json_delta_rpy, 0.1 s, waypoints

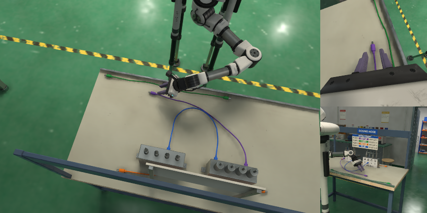R 668 -142 927, -2 -70 -71, -100 3 0, 34. Base. Camera 1310 -17 2149, -40 -8 -91, -22 98 1

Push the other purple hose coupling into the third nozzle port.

{"arm": {"position": {"x": 0.7, "y": -11.4, "z": -9.9}, "rotation": {"roll": -0.1, "pitch": 0.1, "yaw": 0.9}}, "base": {"forward": -0.1, "left": 0.1, "turn_left": 0.0}}
